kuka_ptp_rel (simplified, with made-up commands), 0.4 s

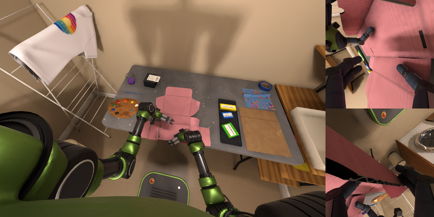R joints -23 -10 102 0 -60 -115, 417 8 794, -6 61 -79, -83 41 38, 68, tips 0 -40 144, 12 42 146, -12 49 146. L joints -2 6 87 18 -74 -110, 537 61 831, 1 -82 -58, 48 51 -71, 77, tips 0 47 145, 12 -47 147, -12 -47 146. Torso joints 656. Base. Camera 100 15 1650, 54 12 -83, 21 -98 0

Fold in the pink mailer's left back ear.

R: GRIP(71.8)
L: PTP_REL {A1 4.08, A2 -3.61, A3 7.73, A4 0.99, A5 -5.17, A6 -2.66}
L: GRIP(78.9)
L: SET_thumb({thumb_x 0.0, thumb_y 1.1, thumb_z 0.2})
